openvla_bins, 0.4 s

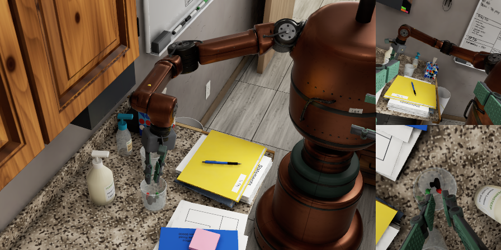R -115 170 1498, -16 84 52, -90 9 -43, 17. L 485 -35 1302, -86 -28 43, 51 -61 61, 138. Camera 1192, 1 -77 -63

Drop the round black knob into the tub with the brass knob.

128 135 130 126 128 128 31 128 128 128 128 128 128 255
